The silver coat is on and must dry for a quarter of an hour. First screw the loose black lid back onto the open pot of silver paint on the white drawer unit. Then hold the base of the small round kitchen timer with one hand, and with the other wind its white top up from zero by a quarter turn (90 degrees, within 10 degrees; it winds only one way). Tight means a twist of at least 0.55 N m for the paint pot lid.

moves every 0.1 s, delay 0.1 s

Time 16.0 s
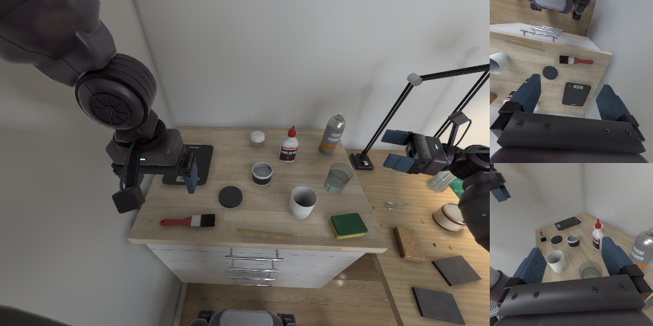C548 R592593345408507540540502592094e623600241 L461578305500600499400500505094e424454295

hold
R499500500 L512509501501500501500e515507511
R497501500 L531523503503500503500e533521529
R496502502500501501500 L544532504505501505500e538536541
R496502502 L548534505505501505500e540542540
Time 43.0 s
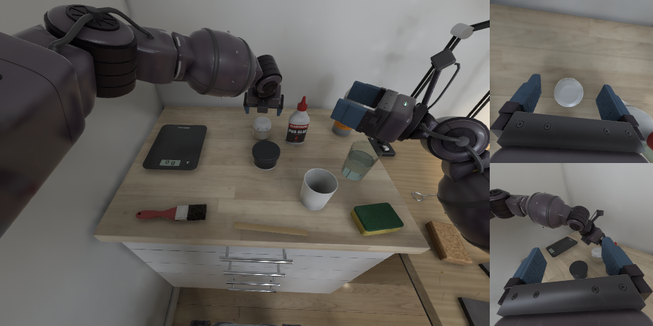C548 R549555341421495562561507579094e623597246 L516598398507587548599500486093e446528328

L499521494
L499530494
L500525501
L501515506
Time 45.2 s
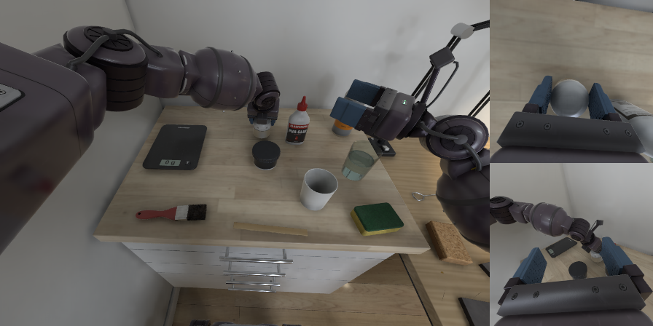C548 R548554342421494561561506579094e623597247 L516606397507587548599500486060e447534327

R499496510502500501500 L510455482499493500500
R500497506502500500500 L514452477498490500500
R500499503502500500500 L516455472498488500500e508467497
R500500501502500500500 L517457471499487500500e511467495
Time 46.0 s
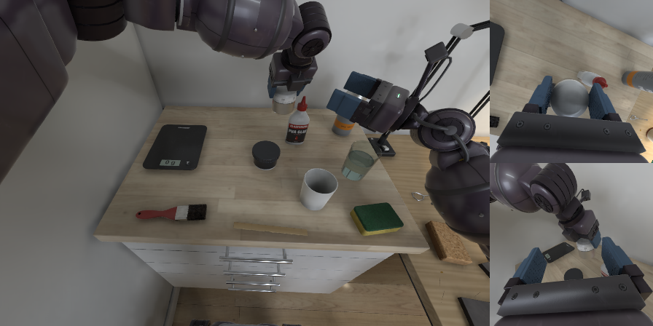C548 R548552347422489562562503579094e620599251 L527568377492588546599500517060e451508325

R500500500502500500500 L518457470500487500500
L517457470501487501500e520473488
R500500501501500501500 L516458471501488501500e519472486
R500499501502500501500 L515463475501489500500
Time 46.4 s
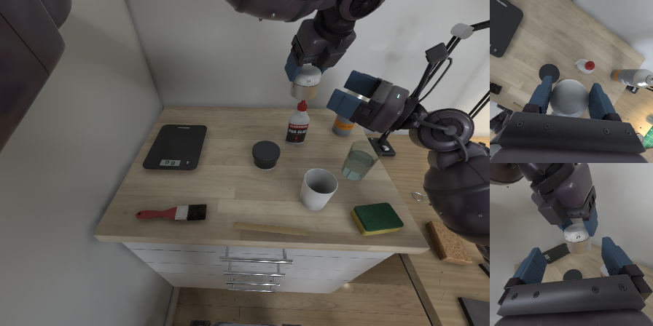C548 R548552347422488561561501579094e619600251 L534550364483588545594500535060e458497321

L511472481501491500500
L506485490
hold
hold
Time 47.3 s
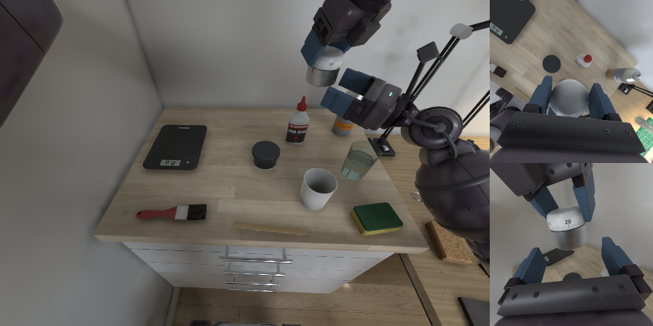C548 R544551350422486561561500579094e617600254 L538540357478587544590500544060e463490317

R478496516
R489497508
L500499499
hold
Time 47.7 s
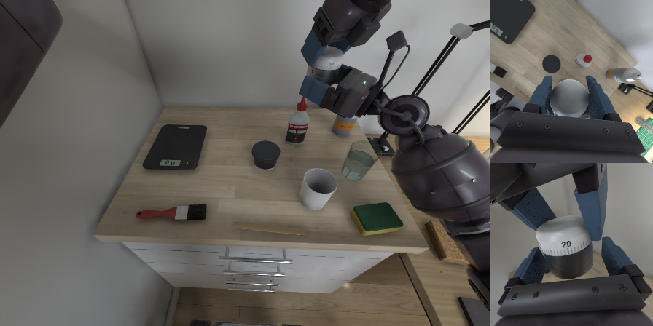C548 R536550356422486561561500579094e612599264 L538540357478587544590500544060e464490317

R500500499500501500460
R500500499500501500460
R500500500500500500460
R500500500500499500460
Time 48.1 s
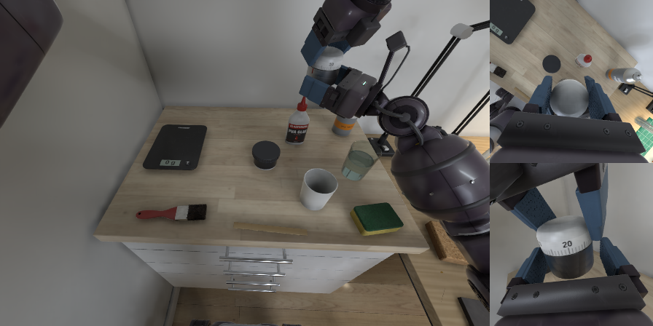C548 R536550356422486562562500578081e612599264 L538540357478587544590500544060e464490317

R500500500500500500460
R500500500500500500460e497503500
R500500500500500500490
R500500500500500500490
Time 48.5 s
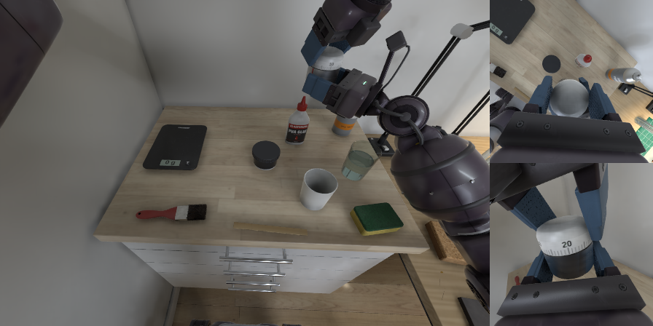C548 R536550356422486561562500579062e611599264 L538540357478587544590500544060e464490317

R501500500500500500490
hold
hold
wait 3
L501499500500511500500
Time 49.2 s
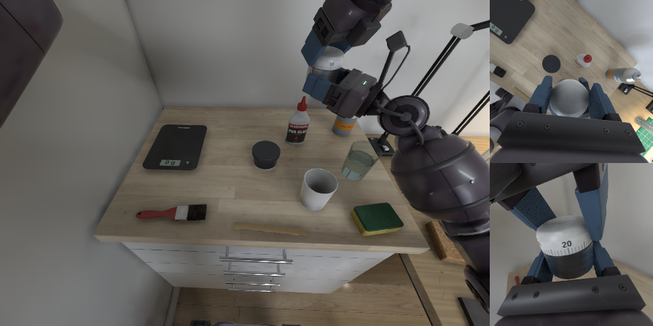C548 R536550356422486561562500579061e611600264 L538540357479587544590500544060e464490317

L503499501500522500500
L502499501499527501500e483499504
L503499500499528501500
L503499500500528501500
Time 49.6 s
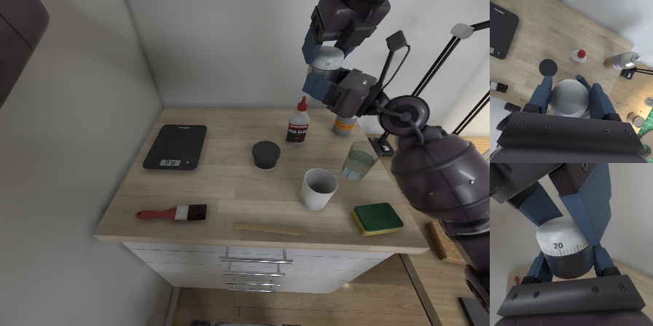C548 R536550356422487561562500579061e611600264 L539540358492587548599500516060e459490318

L503500499500528500500
R500500500 L503500499499528500500e481503504
L503499499499528501500
L503499498500528501500
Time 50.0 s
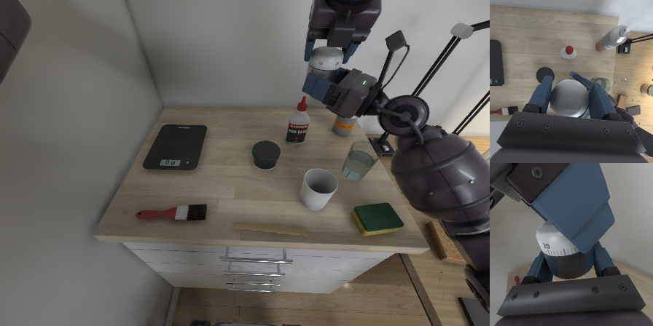C548 R536550356422487561562500579061e611600264 L540540358512587548597500477060e451491320

L502500498500528501500
L502500498499528501500
L502500497499528501500
L502499497499529500500
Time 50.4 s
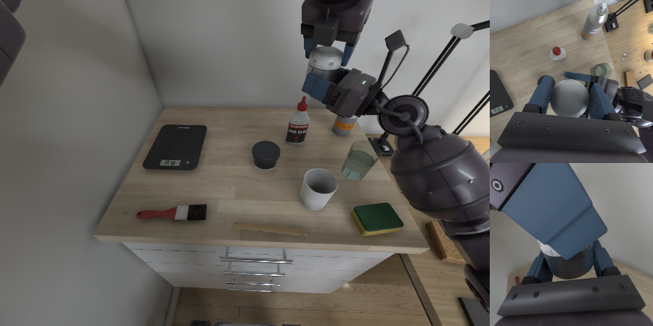C548 R536550356422487561562501579061e611600264 L542540357529587539581500441060e444495322

L501499497499529500500e488512504
L501500497500528501500
L501499496500526501500
L500500498500517501500
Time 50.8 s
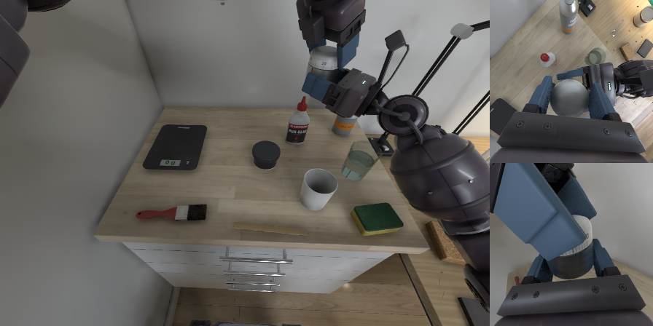C548 R536550356422487561562500579061e611600264 L543540356542587525551500414060e439501324

hold
hold
hold
R501500499501500500533
R501500499
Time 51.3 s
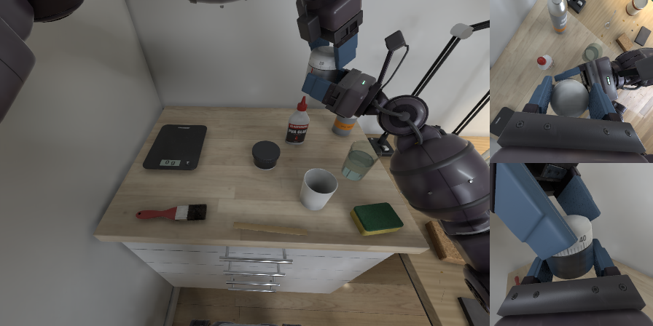C548 R536550356422487561562500579061e611600264 L543540355545587521542500409060e439503325

hold
L498499500
hold
hold
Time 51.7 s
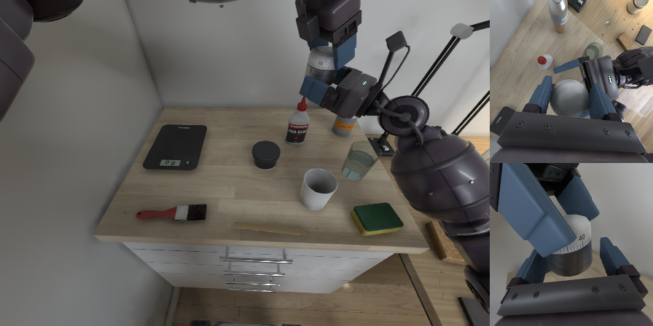C548 R536550356422486561562500578094e611600264 L543540356544587521542500409060e438503325

hold
hold
R511502492
R529505478
R538506471 L497507505499496501500
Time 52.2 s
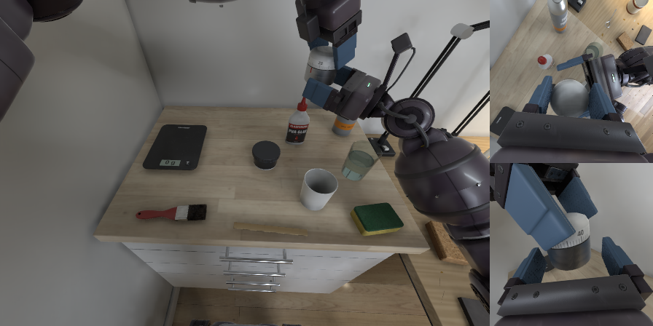C548 R539551354422486561562500578094e612600262 L543540355544587520542500409060e439503325

R533505474 L491520515498489502500
R521504484 L484534527497482503500
R511503492 L480541533497478503500e501512503
R505501496 L479544534498476503500e502513503
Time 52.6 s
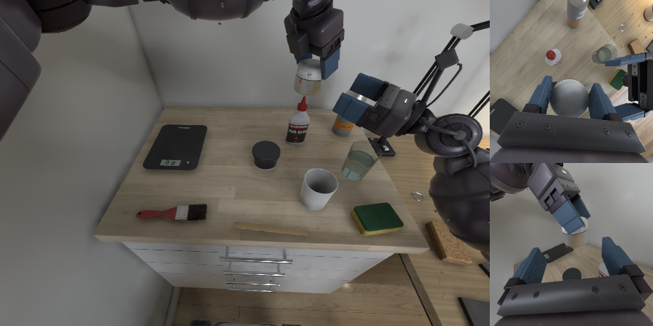C548 R552553344422486561562500578094e619601247 L538551364537590525558499419060e438506326

R504500497 L478544534499476502500e504515503
R504500497 L478544535499475502500
R504500497 L478544535500475501500
R504501497 L479544534501475501500
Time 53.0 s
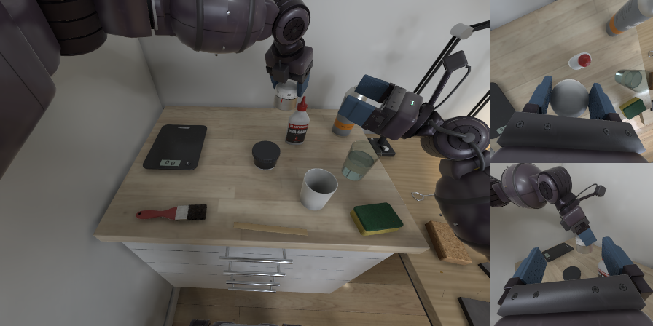C548 R553553343422486561562500579094e620601245 L529570379523591534584500445060e440513327

R503501498 L478544535502475500500
R503501497 L479544535504475500500
R504500497 L479544535505476499500e517526500
R504500497 L481544531504479499500e519528499
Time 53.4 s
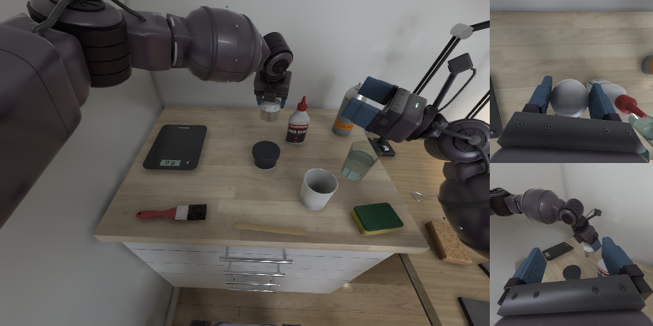C548 R555553342422486561562500579094e620601243 L520590394508590543598501479060e445524328

R503500498 L485544524504483499500e518531497
L491540515503489499500e516529497
R501500500 L496530507502495499500e511521497
L499518501e506512498
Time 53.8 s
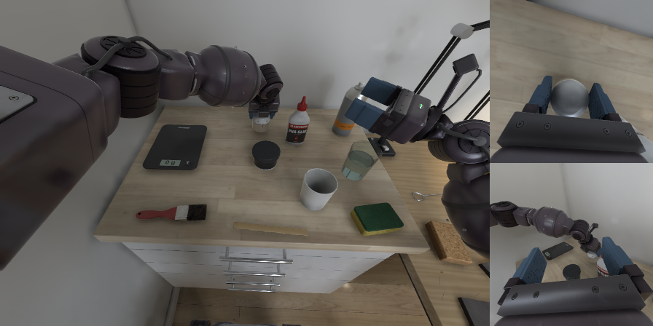C548 R556553341422486561562500578094e620601242 L514607403500588548600500501060e452537327

L500507499e502505500
hold
hold
R500500500
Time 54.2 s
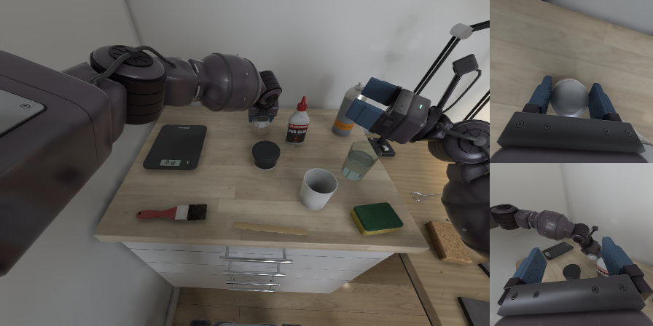C548 R556554341422486561562500578094e620601242 L514610403500587549600500501060e454540326

L500503500500500500533
hold
hold
hold
hold
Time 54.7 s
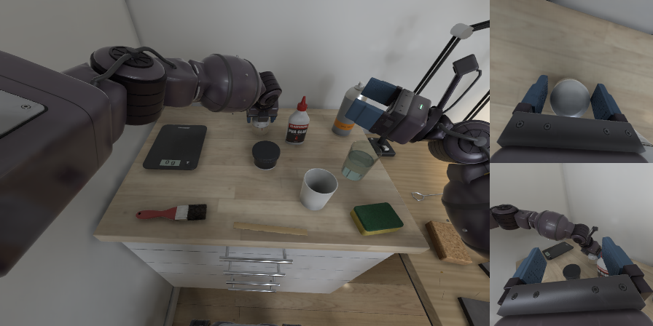C548 R556554341422486561562500579094e620601242 L514611403499587549600500501080e454540326

L501499499
hold
hold
L500493497
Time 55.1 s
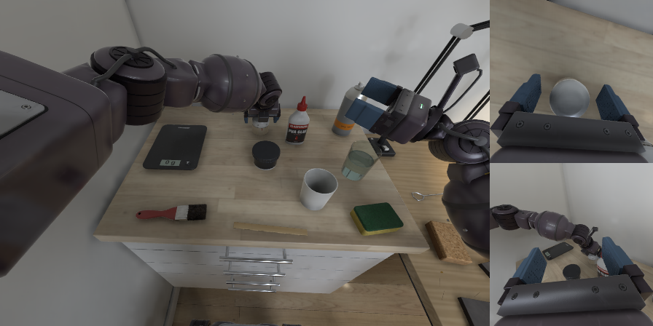C548 R556553341422486561562500579094e620601242 L514611403500587549600500501093e454540326

L500479492
L500466489
L500460487
L500458486e486467502
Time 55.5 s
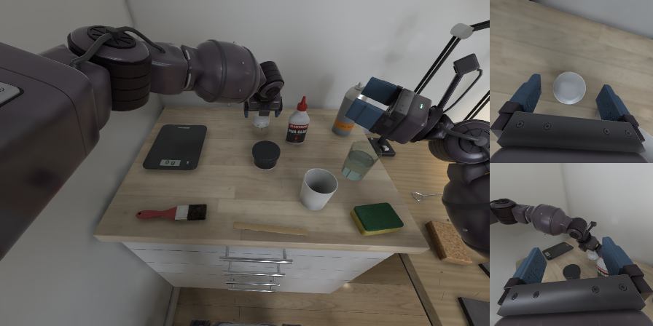C548 R556553341422486561562500579094e620601242 L514600399500587549600500501093e450534327

L501456486
L500465489
L500484495
L500498500
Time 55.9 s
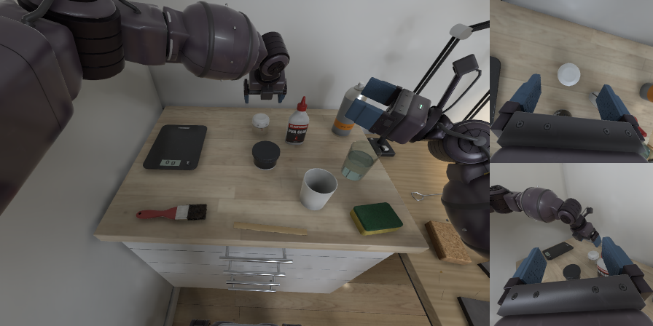C548 R556553341422486561562500579094e620602243 L514585395500587549600500501093e444521328

hold
hold
hold
hold
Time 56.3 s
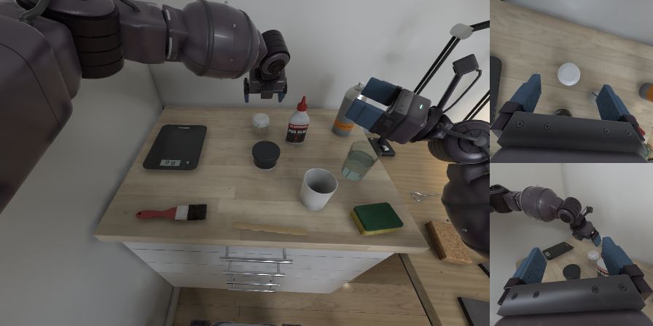C548 R556553341422486561562500579094e620601242 L515584395500587549600500501093e444521328

L500501500
hold
hold
hold
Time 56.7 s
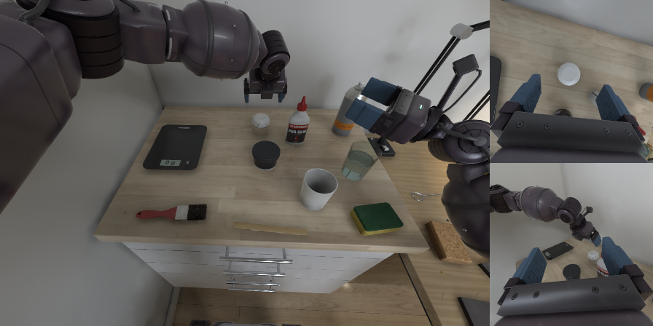C548 R556553341422486561562500579094e620601242 L515585395500587549600500501093e444521328

hold
hold
hold
hold
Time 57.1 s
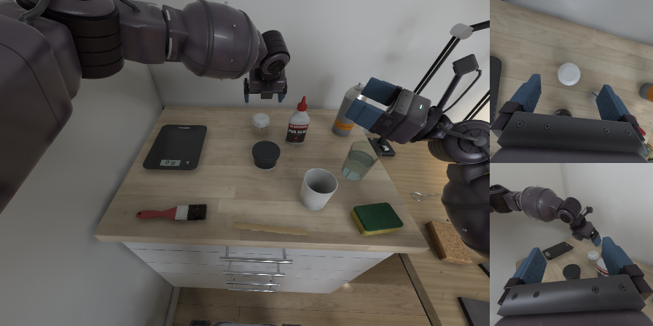C548 R556554341422486561562500579094e620601242 L515585395500587549600500501093e444521328

hold
hold
hold
hold
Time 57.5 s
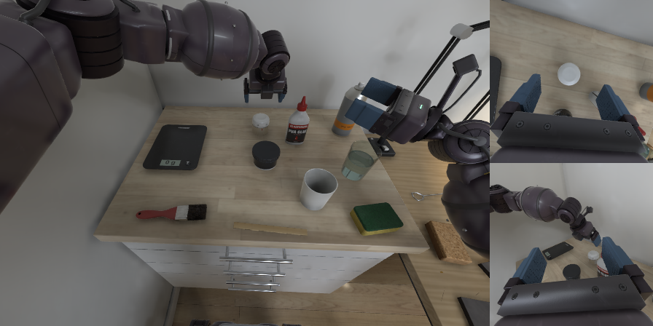C548 R556554341422486561562500579094e620601242 L514585395500587549600500501093e444521328

done
